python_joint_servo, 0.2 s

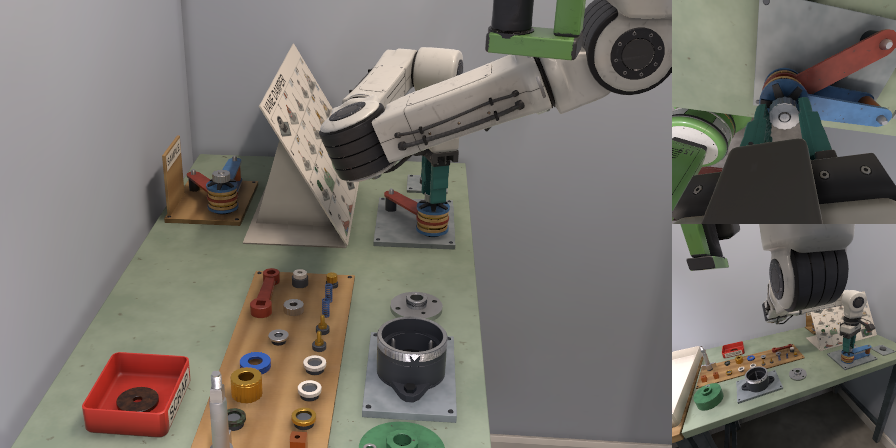R joints -20 66 93 109 -66 -95 -125, 638 -251 953, 0 0 -100, 59 -81 0, 33. Torso joints 515. Base. Camera 261 1188 1603, 33 -84 -44, -93 -37 0
arm.servo_j([-0.341, 1.151, 1.617, 1.897, -1.159, -1.664, -2.178])
arm.gripper.move(0.033)
torso.move(0.515)
base.move(0.000, 0.000, 0.000)

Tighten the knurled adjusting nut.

arm.servo_j([-0.330, 1.222, 1.670, 1.895, -1.210, -1.595, -1.674])
arm.gripper.move(0.001)
